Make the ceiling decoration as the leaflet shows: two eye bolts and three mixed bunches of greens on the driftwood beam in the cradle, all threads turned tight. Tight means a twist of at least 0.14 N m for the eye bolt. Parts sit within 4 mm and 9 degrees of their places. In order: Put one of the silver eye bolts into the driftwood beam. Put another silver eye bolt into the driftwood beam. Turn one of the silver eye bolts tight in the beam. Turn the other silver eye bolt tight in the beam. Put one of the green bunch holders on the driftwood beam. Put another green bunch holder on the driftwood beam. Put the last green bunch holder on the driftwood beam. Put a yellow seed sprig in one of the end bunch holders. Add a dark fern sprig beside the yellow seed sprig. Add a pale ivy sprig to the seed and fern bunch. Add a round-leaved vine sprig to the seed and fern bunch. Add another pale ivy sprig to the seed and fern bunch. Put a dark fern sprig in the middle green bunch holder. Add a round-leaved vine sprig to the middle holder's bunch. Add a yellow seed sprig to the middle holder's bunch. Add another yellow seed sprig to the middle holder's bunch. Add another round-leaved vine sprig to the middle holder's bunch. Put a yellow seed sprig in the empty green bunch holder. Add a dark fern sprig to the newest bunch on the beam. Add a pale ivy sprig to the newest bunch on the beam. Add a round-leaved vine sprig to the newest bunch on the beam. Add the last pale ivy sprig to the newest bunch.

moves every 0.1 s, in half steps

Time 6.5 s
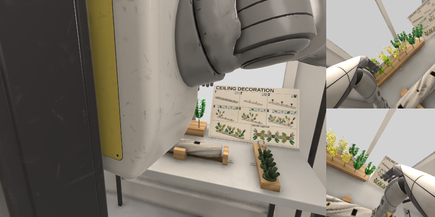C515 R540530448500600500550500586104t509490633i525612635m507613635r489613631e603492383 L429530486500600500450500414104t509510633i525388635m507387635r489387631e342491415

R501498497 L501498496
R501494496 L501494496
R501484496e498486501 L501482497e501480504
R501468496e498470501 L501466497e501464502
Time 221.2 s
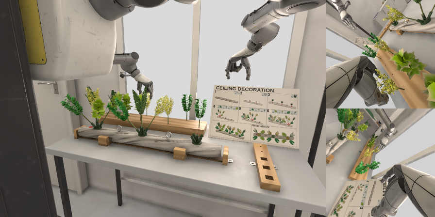C515 R593526488516597520423499564051t511505634i516596635m507547580r489543571e585459380 L475564552511597523410500544032t513485634i516420636m507453580r489457571e396500486

Lt500497500i501504499
Lt500492499i501508498m500500497r500500497
Lt501491499
L497492497t500490499i500508499m500500496r500500497
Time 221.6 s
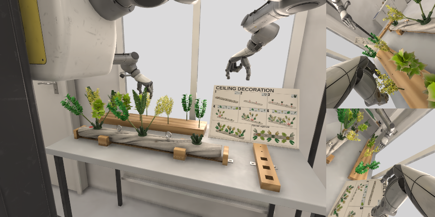C515 R593526488516597520423499564051t511505634i516596635m507547580r489543571e585459380 L475564552511597523410500544029t513483634i517422635m507453577r489456569e396500486

L497482497t500491499m500500497r500500497e501484504
L497464499t500492499i500508499m500500497r500500497
L497442499500498500500t500492499i501509499m500500497r500500497
L502426493497494499500t500492500m500500497r500499497
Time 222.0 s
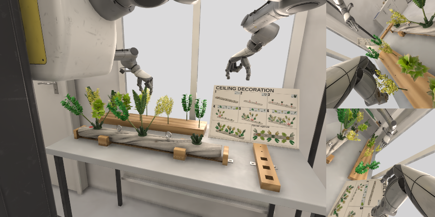C515 R593526488516597520423499564051t511505634i516596635m507547580r489543571e585459380 L476555552510597523410499543027t513482634i516424635m507453573r489456565e393497488

L507414489492486501500t500492500m500500497r500499497
L516408484487480500500t500491499m500500497r500499497
L526406476484474502500
L532412463481470500500t500491499m500499498r500499498
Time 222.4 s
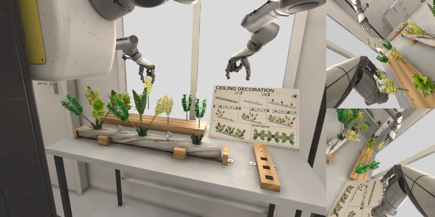C515 R593526488516597520423499564051t511505634i516596635m507547580r489543571e585459380 L480537548506599515404502528027t513481634i517424635m507453570r489455562e389491490

L534416452481468500500t500492499m500499498
L528424441481466500500
L516434431479466501500
L498450422479468501500e467492503
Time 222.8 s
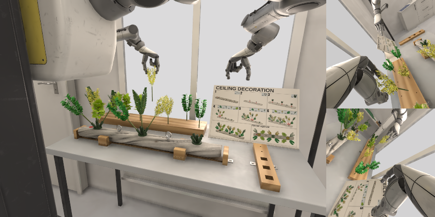C515 R593526488516597520423499564051t511505634i516596635m507547580r489543571e585459380 L485523537504600505400503506027t513481634i517424635m507452568r489454561e386488491

L479466416479468501500t500492499m500499500r500499500e453506498
L462484416479468501500t500492499e442518491
L448502419479468501500t500492499
L437520423479468501500t500492499
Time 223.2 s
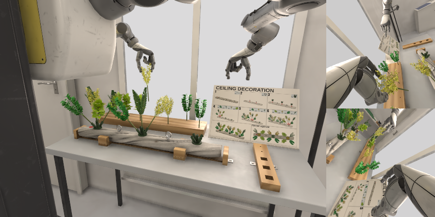C515 R593526488516597521423499564051t511505634i516596635m507547580r489543571e585459380 L478520517504599490402501479027t513481634i517425635m507451568r489454561e372490489

L432536426477466502500t500492499
L434548432477466502500t500492499
L441560436477466502500t500492499
L455566439480470503500t500492499
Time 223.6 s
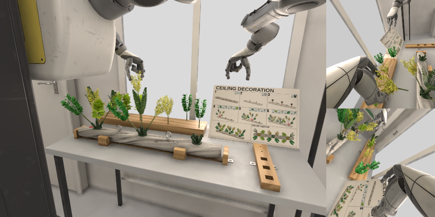C515 R593526488516597521423499564051t511505634i516596635m507547580r489543571e585459381 L465530502507597476410496456027t513481634i517425635m507451568r489454561e357500482

L473568446484474502500t501490498i501509498
L488558460488482502500t501490498
L497540473492490503500t500492499i500508499
L501520485t500495500i500505499m500501501r500500501
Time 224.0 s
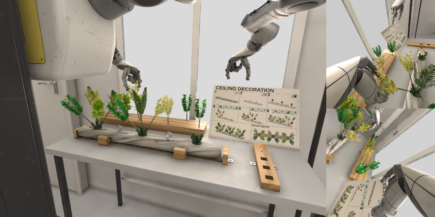C515 R593526488516597520423499564051t511505634i516596635m507547580r489543571e585459381 L463541495509595470416491446026t514480634i516425636m507451568r489454561e352509476

L499508492t500495500m500501503r500501502
Lt500495500m500501504r500501503
Lt500495499r500501503
hold
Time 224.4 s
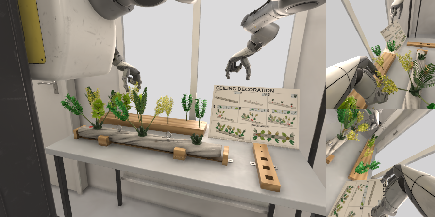C515 R593526488516597520423499564051t511505634i516596635m507547580r489543571e585459381 L463542494509595470416491446026t513481634i516425635m507452572r489455563e352509475

L499502496t500494499m500500502
L500510494t500494499r500501501
L500516489t500495500
L502518489t500495500
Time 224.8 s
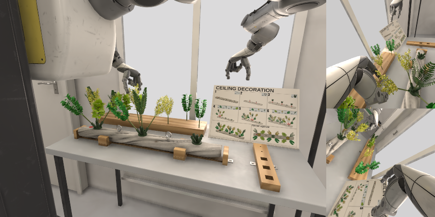C515 R593526488516597520423499564051t511505634i516596635m507547580r489543571e585459381 L464544493509595470416491447026t513481634i516425635m507453573r489456565e353511474

L502516489t500495499
L502516487499498498500t500494499
L502518487t500495499
L504520486t499495500
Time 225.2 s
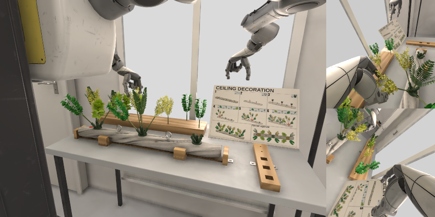C515 R593526488516597520423499564051t511505634i516596635m507547580r489543571e585459381 L465548491509595470416491446026t513481634i516425635m507453573r489456565e353514473

L504520486t499495499
L504520486t499495499
L502516489t499495499
Lt499495500
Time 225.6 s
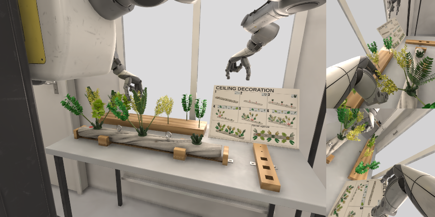C515 R593526488516597520423499564051t511505634i516596635m507547580r489543571e585459381 L466552489509595470416491446026t513481634i516425635m507453573r489456565e354517471

L499500496t499494499
Lt499493499i501506499
Lt499494499i501505499
Lt499495499
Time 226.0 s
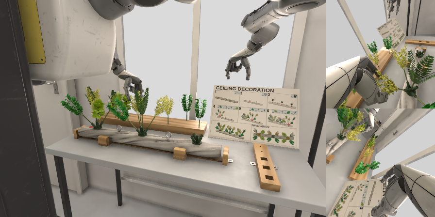C515 R593526488516597520423499564051t511505634i516596635m507547580r489543571e585459381 L466552488509595470416491446026t513481634i517425635m507452573r489456565e354517471

Lt499495499
Lt499494499
Lt499493499i500506499m500500499
Lt499492499i501507499r500499499
L497500499t499496500i500504500
L496502501t500499500i500501500m500500501r500501500
L494502502t500501500i500499500r500501501
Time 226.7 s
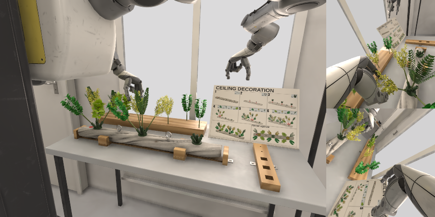C515 R593526488516597520423499564051t511505634i516596635m507547580r489543571e585459381 L466553489509595470416491446027t513481634i516424636m507453573r489456565e354517471

L495502504t500501500
L495502504t500501500i500499500
L495504504t500502500i500499500
L494504506t499505500i500495500
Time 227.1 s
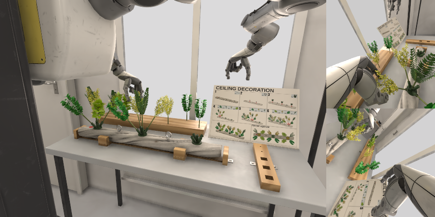C515 R593526488516597520423499564051t511505634i516596635m507547580r489543571e585459381 L465553490510595470416491446030t513483634i516422636m507452574r489456565e353517470

L494504506t498509500i500487500m500500502r500500503
L493498509t498510500i500486500m500500505r500501504
L491488512t498510500i500487500r500501504
L491472518i500492500m500500504r500500503
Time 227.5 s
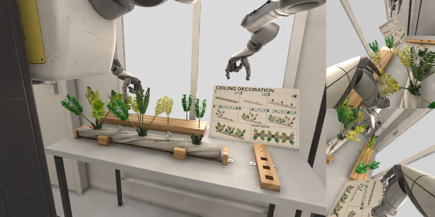C515 R593526488516597520423499564051t511505634i516596635m507547580r489543571e585459381 L464552492509595470416491446049t511495634i516406636m507453578r489457569e353516471

L495452527503502501500
L511444530504506501500t500499500
L541450522509512501500r500500501
L574462510513516502500
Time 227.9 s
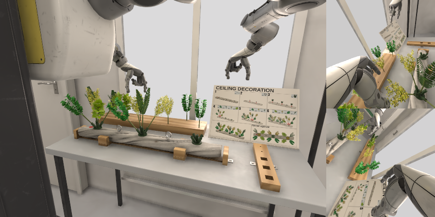C515 R593526488516597520423500564051t511505634i516596635m507547580r489543571e585459381 L469542498507596474413493451051t511495634i516404636m507453580r489456571e357510477

L596472502518520502500
L607480497521522499500
L608484494521524499500
L607488492522524501500
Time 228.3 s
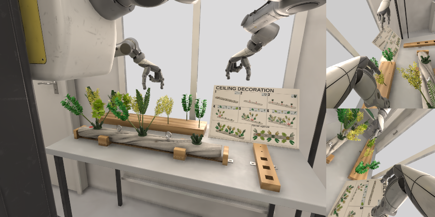C515 R593526488516597520423499564051t511505634i516596635m507547580r489543571e585459381 L492539499503599486406497465051t511495634i516404636m507453580r489456571e378507483

L606490495522522501500
L606494495521522499500
L606496495519522500500
L606500495519524500500
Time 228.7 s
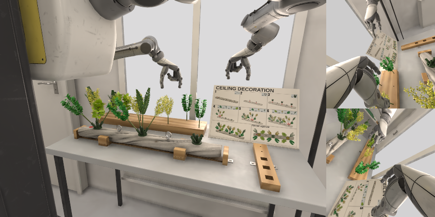C515 R593526488516597520423499564051t511505634i516596635m507547580r489543571e585459381 L515538498500600500402500481051t511495634i516404636m507453580r489456571e400502484

L606504495521524499500
L606510495523522498500
L604518495523522498500
L599528497521524499500
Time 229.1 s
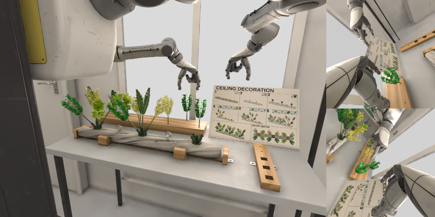C515 R593526488516597521423499564051t511505634i516596635m507547580r489543571e585459380 L538541499500599514400500498051t511495634i516404636m507453580r489456571e423497479

L589542499519522500500
L570554499518518498500
L544564497514514497500
L521570499510510499500
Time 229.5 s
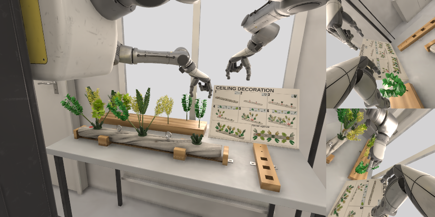C515 R593526488516597521423499564051t511505634i516596635m507547580r489543571e585458381 L552553499502597524401499511051t511495634i516404636m507453580r489456571e440495470

L504570499e529516467
L496558499e520510478
L493540498e514502487
L495522498e513498489
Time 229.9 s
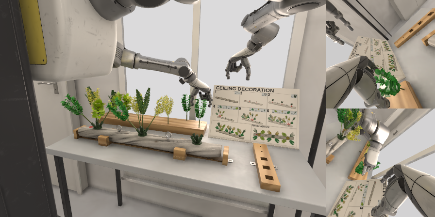C515 R593526488516597521423499564051t511505634i516596635m507547580r489543571e585459381 L552564499502597526401499512051t511495634i516404636m507453580r489456571e443497466

Le511498490
hold
hold
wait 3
L494496496
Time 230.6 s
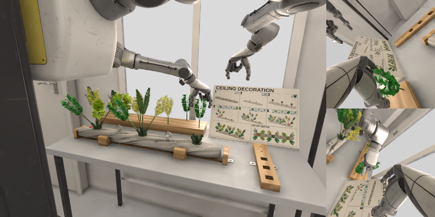C515 R593526488516597520423499564051t511505634i516596635m507547580r489543571e585459381 L552565499502597526401499512051t511495634i516404636m507453580r489456571e443497465

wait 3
Lt501498500i500501500
Lt501496500i500503500
hold
Lt501496500i500503500
Lt501496500i500503500
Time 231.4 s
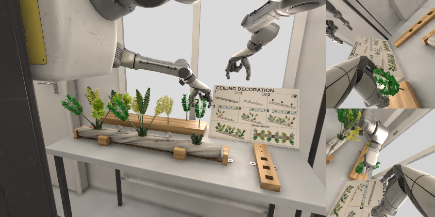C515 R593526488516597520423499564051t511505634i516596635m507547580r489543571e585459381 L552565499502597526401499512044t512490634i516407636m507453580r489456571e443498466

Li500503500
Lt501497500i500503500
Lt501497500i500503500
Lt500502500i500504500
hold
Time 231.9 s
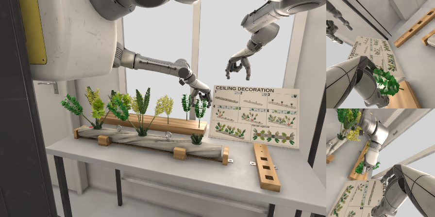C515 R593526488516597520423499564051t511505634i516596635m507547580r489543571e585459381 L552565499502597526401499512041t512489634i516411636m507453580r489456571e443498466

Lt500499500i500501500
Lt500493500i500504500m500500498r500500498
Lt500490500i500506500m500500496r500500497
Lt500492500i500507499r500500497
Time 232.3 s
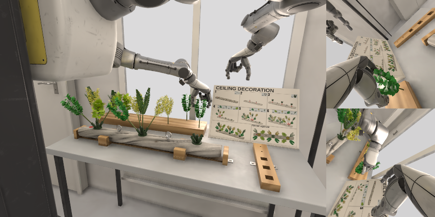C515 R593526488516597520423499564051t511505634i516596635m507547580r489543571e585459381 L552565499502597526401499512039t512488634i516412636m507453578r489456570e443498466

L493492498t500492500i501509499m500500497r500500497
L495482498t500492499m500500497r500500497
L494466496t500492499m500500497r500500497
L494444496t500492499m500500497r500500497
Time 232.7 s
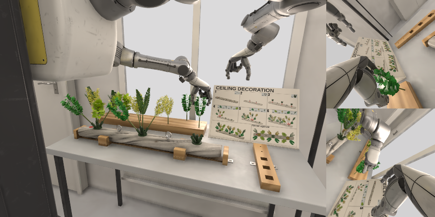C515 R593526488516597521423499564051t511505634i516596635m507547580r489543571e585459381 L552560499502597526401499512038t512487634i517413635m507452573r489456565e442496467

L494428489501506502500t500492499m500500497r500499497
L492418477502514506500t500492500m500500497r500499497
L488414460503522508500t500492500m500500497r500499497
L485416444506528511500t500493500m500499497r500499498
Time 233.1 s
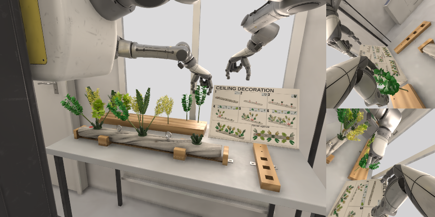C515 R593526488516597520423499564051t511505634i516596635m507547580r489543571e585459381 L551544493502596528403495523038t512487634i517414635m507452569r489455562e439489473

L480420431507532513500t499493499e499442522
L473426423505534513500t499493499r500498499
L467432418505534513500t500491499i500508499
L462440416505534515500t500491499i500509499
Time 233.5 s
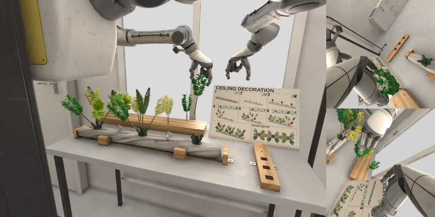C515 R593526488516597520423499564051t511505634i516596635m507547580r489543571e585459380 L546531480501595532410487542038t513486634i517414635m507451568r489453560e436479478

L455446414505534515500t500491499
L451452413505534515500t500491499
L443460416505534515500t500492500
L437468416505534513500t500492500
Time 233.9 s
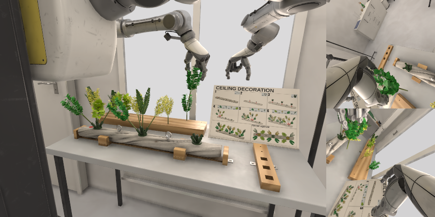C515 R593526488516597520423499564051t511505634i516596635m507547580r489543571e585459381 L535520461500593538427475564037t513486634i516415635m507451568r489453560e434471481

L432478420505534513500t499492500
L426490422505534515500t499491499
L420500428505534515500t499492499e488484508
L416512434503532516500t499492499e484488510
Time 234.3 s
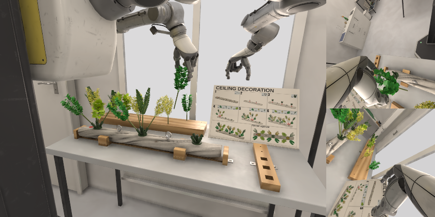C515 R593526488516597520423499564051t511505634i516596635m507547580r489543571e585459381 L520518445502591542447466578037t513486634i516415635m507451568r489453560e431468484

L412522442505532515500t499492499
L411534451505534515500t499492499
L410544460505534515500t499492499
L414554471505532515500t499492499
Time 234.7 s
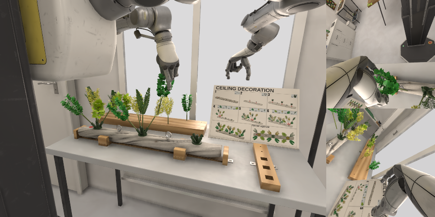C515 R593526488516597521423499564051t511505634i516596635m507547580r489543571e585459381 L502526436504589545471458586036t513486634i516415635m507451568r489453560e426468486

L422560483505530513500t498492499
L435564497505528513500t498492499
L453556506503520509500t498492500
L470542506502512506500t498492500
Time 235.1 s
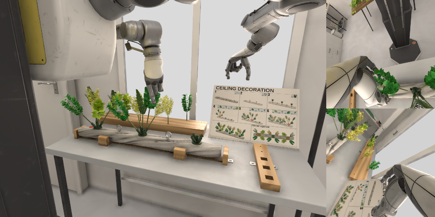C515 R593526488516597521423499564051t511505634i516596635m507547580r489543571e585459381 L491538436506588547489453588036t513486634i516415635m507451568r489453560e421473487

L485524505t498492499
Lt498492499
Lt498492499
Lt498492499
Lt498492499
Lt497492499
Lt497493499
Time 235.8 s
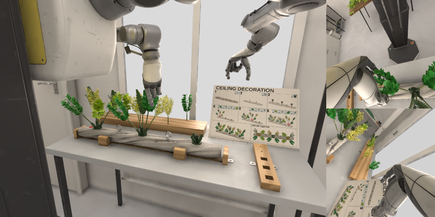C515 R593526488516597520423499564051t511505634i516596635m507547580r489543571e585459381 L490540437505588547491453588036t513485634i516415635m507451568r489453560e419475488

L498500501t497493499
Lt497493499
Lt497492499
Lt497492499
Lt497492499
L497500497t497492499
L492512496t497492499
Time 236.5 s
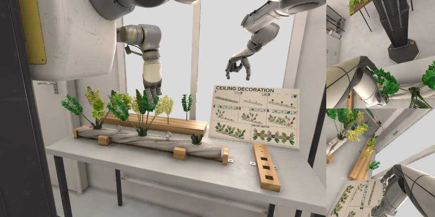C515 R593526488516597521423499564051t511505634i516596635m507547580r489543571e585459381 L490541437505588547491453588036t513486634i516415635m507451568r489453560e419475488

L488528496t497492499
L487530500t497492499i502507500
L491522505t497492499
L493516509t496492499
